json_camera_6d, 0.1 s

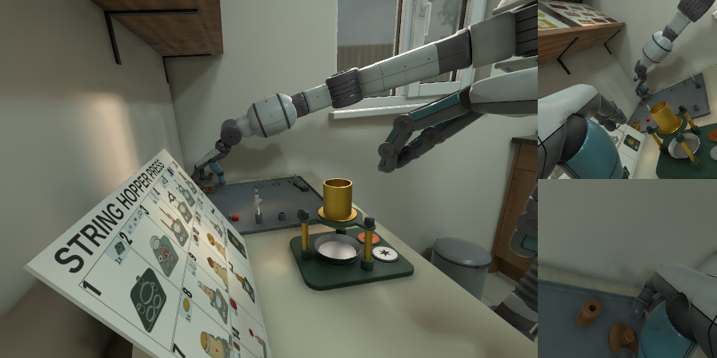R -246 34 1013, 7 95 30, -95 -3 30, 30, tips 24 24 133, 24 92 135, 9 55 93. L 205 16 268, -20 76 61, 57 60 -56, 119, tips 21 14 152, 30 -130 154, 6 -130 154. Base. Camera 344, -7 -95 -30
{"right": {"position": [-0.246, 0.034, 1.013], "rotation": [-0.296, 0.310, -0.903, -0.952, -0.026, 0.304], "gripper": 0.030, "thumb": [0.024, 0.024, 0.133], "index": [0.024, 0.092, 0.135], "middle": [0.009, 0.055, 0.093]}, "left": {"position": [0.205, 0.016, 0.268], "rotation": [0.794, -0.235, 0.560, 0.572, 0.600, -0.559], "gripper": 0.119, "thumb": [0.021, 0.014, 0.152], "index": [0.030, -0.130, 0.154], "middle": [0.006, -0.130, 0.154]}, "base": [0.000, 0.000, 0.000]}

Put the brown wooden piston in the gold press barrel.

{"right": {"position": [-0.246, 0.039, 1.013], "rotation": [-0.296, 0.309, -0.904, -0.953, -0.027, 0.303], "gripper": 0.029, "thumb": [0.024, 0.024, 0.133], "index": [0.024, 0.092, 0.135], "middle": [0.009, 0.055, 0.093]}, "left": {"position": [0.205, 0.015, 0.268], "rotation": [0.794, -0.235, 0.560, 0.572, 0.600, -0.559], "gripper": 0.119, "thumb": [0.021, 0.013, 0.152], "index": [0.030, -0.130, 0.154], "middle": [0.006, -0.130, 0.154]}, "base": [0.000, 0.000, 0.000]}
